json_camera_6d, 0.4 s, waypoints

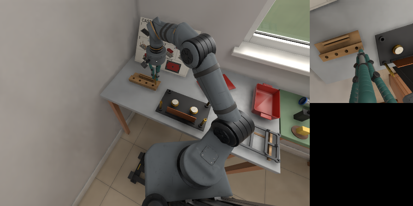R 5 -160 816, -1 52 85, 100 0 1, 13. Base. Head -4 58. Camera 1518, 0 -53 -85
{"arm": {"position": [0.005, -0.160, 0.816], "rotation": [-0.006, -0.854, 0.520, 1.000, -0.001, 0.011], "gripper": 0.013}, "base": [0.000, 0.000, 0.000], "head": [-0.071, 1.013]}

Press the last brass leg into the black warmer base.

{"arm": {"position": [0.079, -0.131, 0.796], "rotation": [0.238, -0.822, 0.517, 0.971, 0.203, -0.123], "gripper": 0.000}, "base": [0.000, 0.000, 0.000], "head": [-0.086, 1.014]}
